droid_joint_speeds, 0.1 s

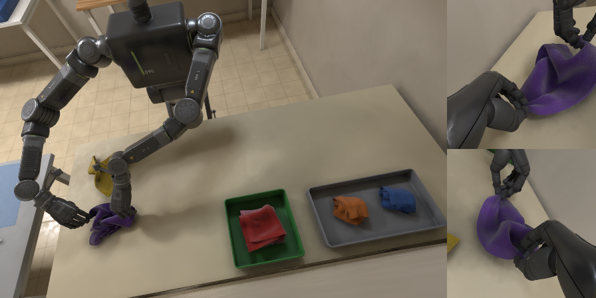R joints 49 58 -56 61 119 -56 -74, 529 -405 46, 11 14 -98, 60 78 18, 1, tips 16 43 122, 21 61 126, 4 58 125, -12 53 122, -27 55 109. L joints 69 -19 -90 49 32 -58 63, 527 -231 51, 7 -2 -100, -94 33 -7, 0, tips 17 -45 121, 20 -60 126, 4 -59 125, -13 -53 122, -28 -55 109. Torso joints 325. Base. Camera 824 210 910, -50 -2 -87, 14 99 -10

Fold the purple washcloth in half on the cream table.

[0.02, 0.32, -0.11, 0.59, -0.26, 0.39, 0.77, 1.00, 0.000, 0.000, 0.000, 0.000, 0.000, 0.000, 0.000, 0.000, 0.000, 0.000, -0.012, 0.000, 0.000, 0.000, 0.000, 0.18, 0.09, -0.13, 0.33, 0.04, -0.26, 0.35, 1.00, 0.000, 0.000, 0.000, 0.000, 0.000, 0.000, 0.000, 0.000, 0.000, 0.000, 0.000, 0.000, 0.000, 0.000, 0.000, 0.009, 0.000, 0.000, 0.00]
